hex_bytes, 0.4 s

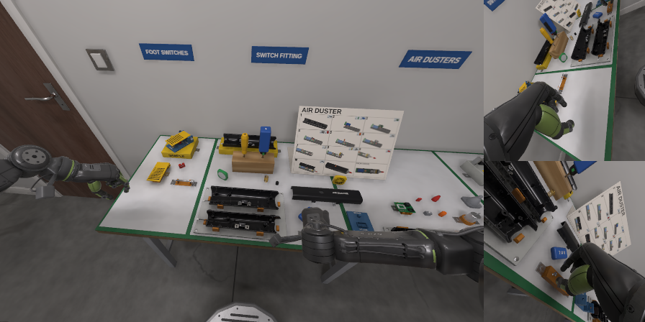R 238 587 267, 39 92 4, 9 -7 99, 5, tips 15 32 124, 16 61 125, 6 44 74, -10 40 66, -22 39 59. L -410 496 349, 0 100 0, -81 0 -59, 18, tips 15 -24 124, 15 -70 125, 6 -43 74, -10 -40 66, -22 -39 60. Base. Camera 636, 0 70 71, 100 0 0

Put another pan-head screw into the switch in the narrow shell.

8427FD888800800800F25800800800800800800800800800800800800800800800800800800800800800CF8800800800800800800800800800800800800800800800800800800
